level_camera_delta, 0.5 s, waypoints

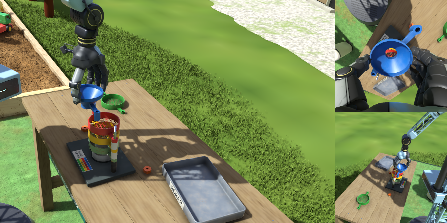R -222 605 1080, 0 100 -1, 37 1 93, 105, tips 0 -65 176, 30 56 178, 0 63 178, -30 56 178. Base. Camera 1652, 6 52 85, 99 -12 0

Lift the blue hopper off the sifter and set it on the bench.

R405558579500500500486t500521500i500493500m500482500r500491500 B500500500
